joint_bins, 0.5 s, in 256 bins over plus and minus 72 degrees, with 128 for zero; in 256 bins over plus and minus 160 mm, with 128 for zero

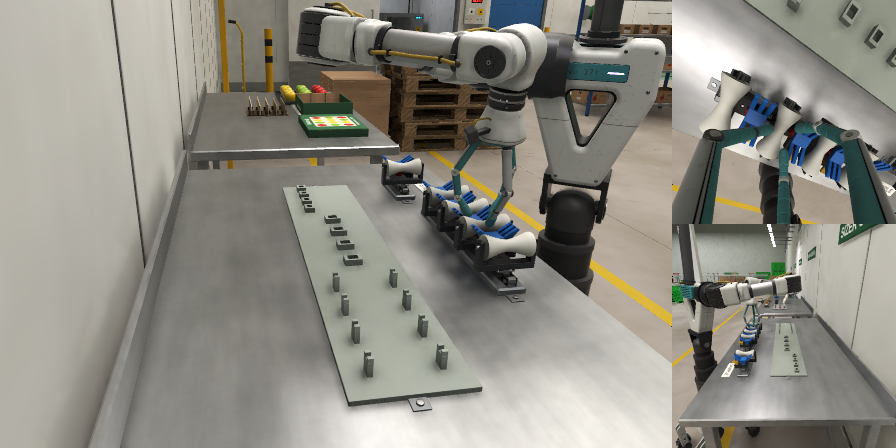R joints 107 46 -96 127 -77 93 42, 323 -130 96, -12 -9 -99, -77 -62 15, 38, tips 0 -25 200, 22 12 200, -23 13 200. Torso joints 292. Base. Camera 1272 65 438, -82 -43 -37, -47 88 2

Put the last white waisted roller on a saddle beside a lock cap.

144 135 142 133 143 132 129 53 128 128 128 126 127 128 130 127 128 128 128 128 128
